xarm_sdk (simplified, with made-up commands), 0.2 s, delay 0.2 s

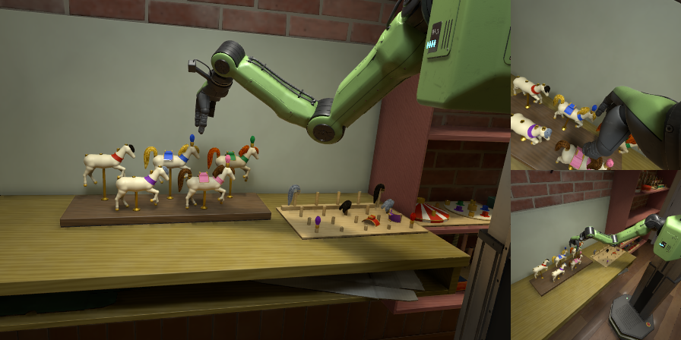R 552 -463 273, 18 -4 -98, 35 -93 10, 38, tips 15 11 124, 15 83 125, 6 44 74, -10 40 66. Base. Camera 345 536 412, 4 -97 -25, -100 -6 7
arm.set_servo_cartesian([552.2, -463.0, 272.6, 174.1, -8.9, 21.4])
arm.set_gripper_position(334)
arm.move_thumb(14.9, 10.6, 124.4)
arm.move_index(14.8, 83.1, 125.2)
arm.move_middle(6.3, 43.7, 74.0)
arm.move_ring(-10.3, 40.3, 65.8)
base.move(0.0, 0.0, 0.0)

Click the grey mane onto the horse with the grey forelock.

arm.set_servo_cartesian([552.2, -463.1, 272.6, 174.1, -8.9, 21.4])
arm.set_gripper_position(331)
arm.move_thumb(14.9, 10.8, 124.7)
arm.move_index(14.6, 82.5, 124.9)
arm.move_middle(6.3, 43.7, 74.1)
arm.move_ring(-10.3, 40.3, 65.9)
base.move(-19.2, 0.1, -0.6)
